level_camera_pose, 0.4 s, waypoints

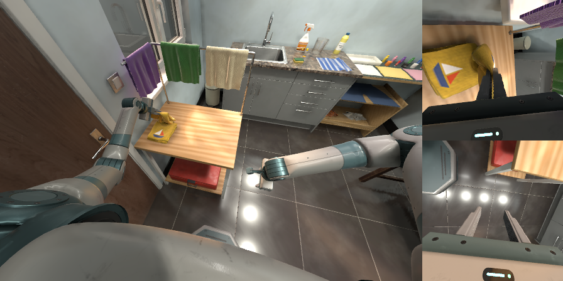R 250 708 292, 6 97 25, 22 -26 94, 60. L -359 646 742, 16 75 64, 18 -66 73, 5. Base. Head 14 52. Camera 1619, 0 79 61, 100 0 0
R563677323506597525522474594060 L410661435516575564518434573005 B500500500 E500500

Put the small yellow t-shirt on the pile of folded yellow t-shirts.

L405681416521548585512412547000 E501500
